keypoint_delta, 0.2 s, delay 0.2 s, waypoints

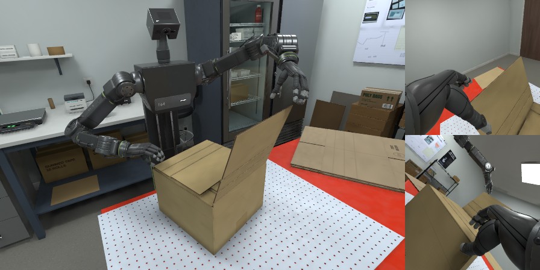R -197 438 725, 64 77 -7, 77 -64 -6, 41, tips 13 12 105, 18 66 105, 3 66 105, -10 67 102, -23 69 91. L 242 181 643, -36 89 -29, -42 12 90, 81, tips 13 10 103, 18 -89 104, 3 -90 105, -11 -90 102, -24 -88 86. Camera 672, -2 42 91, 100 4 0

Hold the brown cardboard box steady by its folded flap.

R511520492503499500496505499t500500500i500500500m500500500r500500500 L500500498501502503501502502
